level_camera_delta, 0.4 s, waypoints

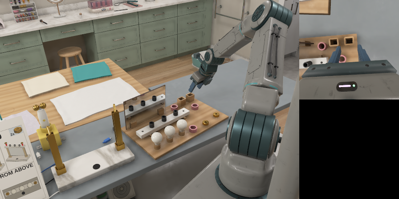R 192 657 1186, -29 88 37, 80 1 60, 49. Camera 759, -3 51 86, 100 5 0

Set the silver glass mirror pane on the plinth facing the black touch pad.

R476564529501500500497
